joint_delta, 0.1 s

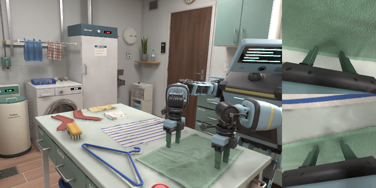R joints 128 11 -102 48 -78 87 -58, 672 -126 882, 0 0 -100, -100 -7 0, 60. L joints 122 12 -87 54 88 -93 -45, 656 114 882, 0 2 -100, -100 -6 0, 60. Torso joints 338. Base. Camera 1388 460 1300, -64 -74 -20, -76 65 3

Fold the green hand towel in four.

R499500500500499498501500 L499500500500499501500500 B500500500
